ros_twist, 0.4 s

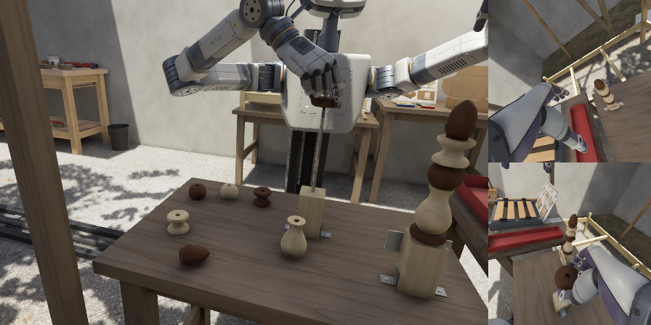R 545 -78 1045, -26 37 -89, 82 57 0, 34, tips 15 13 124, 15 79 125, 6 45 63, -10 43 56, -22 42 51. L 588 194 1196, 0 0 -100, -100 0 0, 96, tips 15 12 123, 21 -106 124, 4 -106 125, -13 -107 122, -28 -104 102. Base. Camera 1185 -204 1131, -93 -6 -35, -8 100 4

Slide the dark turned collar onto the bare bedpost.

right_twist: {linear: {x: 0.000, y: 0.000, z: -0.023}, angular: {x: 0.00, y: 0.00, z: 0.00}}
right_gripper: {position: 0.019}
right_thumb: {thumb_x: 0.000, thumb_y: 0.000, thumb_z: 0.000}
right_index: {index_x: 0.000, index_y: 0.000, index_z: 0.000}
right_middle: {middle_x: 0.000, middle_y: 0.000, middle_z: 0.000}
right_ring: {ring_x: 0.000, ring_y: 0.000, ring_z: 0.000}
right_little: {little_x: 0.000, little_y: 0.000, little_z: 0.000}
left_twist: {linear: {x: 0.000, y: 0.000, z: 0.000}, angular: {x: 0.00, y: 0.00, z: 0.00}}
left_gripper: {position: 0.096}
left_thumb: {thumb_x: 0.000, thumb_y: 0.000, thumb_z: 0.000}
left_index: {index_x: 0.000, index_y: 0.000, index_z: 0.000}
left_middle: {middle_x: 0.000, middle_y: 0.000, middle_z: 0.000}
left_ring: {ring_x: 0.000, ring_y: 0.000, ring_z: 0.000}
left_little: {little_x: 0.000, little_y: 0.000, little_z: 0.000}
cmd_vel: {linear: {x: 0.000, y: 0.000}, angular: {z: 0.000}}
